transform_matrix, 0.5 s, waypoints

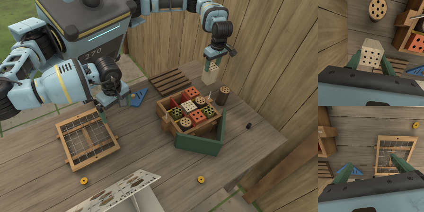R 437 -183 1000, 0 0 -100, 0 -100 0, 110. L 535 351 962, 1 0 -100, -29 -96 0, 55. Base. Camera 891 -446 1651, -42 47 -77, 73 68 2
right matrix: 1.000 0.000 -0.003 0.437 0.000 -1.000 0.000 -0.183 -0.003 0.000 -1.000 1.000; gripper: 0.110
left matrix: 0.956 -0.295 0.005 0.535 -0.295 -0.956 0.001 0.351 0.005 -0.003 -1.000 0.962; gripper: 0.055
base: 0.000 0.000 0.000

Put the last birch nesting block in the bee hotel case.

left matrix: 0.958 -0.286 0.005 0.486 -0.286 -0.958 0.000 0.211 0.004 -0.002 -1.000 1.030; gripper: 0.047
